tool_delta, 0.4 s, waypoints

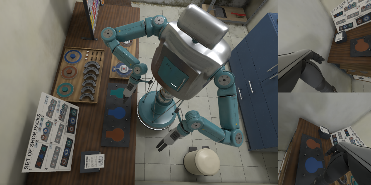R 27 987 421, 0 100 0, -62 0 -78, 63, tips 15 -7 124, 15 98 125, 6 43 75. L 231 906 142, 0 100 0, 73 0 69, 96, tips 15 12 123, 21 -106 124, 4 -106 125. Base. Camera 1176, 8 90 42, 100 -9 0

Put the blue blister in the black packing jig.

R402462536500500446492t500508502i500492501m500500499 L501500500500500500500 B500500500
